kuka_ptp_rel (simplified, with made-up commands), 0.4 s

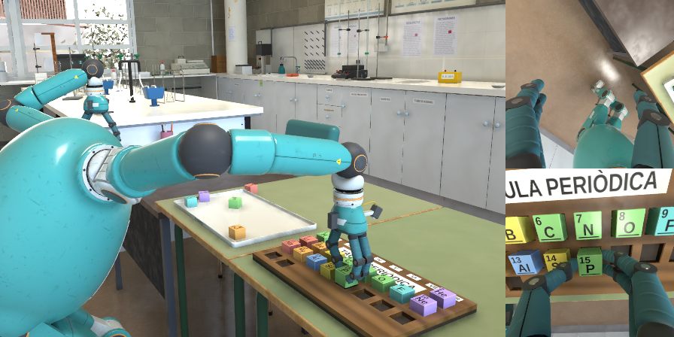R joints 82 114 -62 89 109 -78 92, 445 -571 810, 1 0 -100, -5 -100 0, 29, tips 0 -23 145, 12 23 146, -12 23 146. L joints 128 147 -63 128 -57 114 -29, 221 462 979, -1 1 -100, 69 -72 -1, 126, tips 0 75 145, 12 -74 147, -12 -74 147. Torso joints 307. Base. Camera -203 -1269 1251, 51 83 -23, 85 -53 -2

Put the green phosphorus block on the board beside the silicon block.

R: PTP_REL {A1 -0.38, A2 -0.10, A3 -0.31, A4 0.19, A5 -0.02, A6 0.74, A7 0.05}
R: GRIP(14.5)
R: SET_thumb({thumb_x 0.0, thumb_y -2.3, thumb_z 1.3})
R: SET_index({index_x 0.0, index_y 1.3, index_z 0.4})
R: SET_middle({middle_x 0.0, middle_y 1.7, middle_z 0.8})
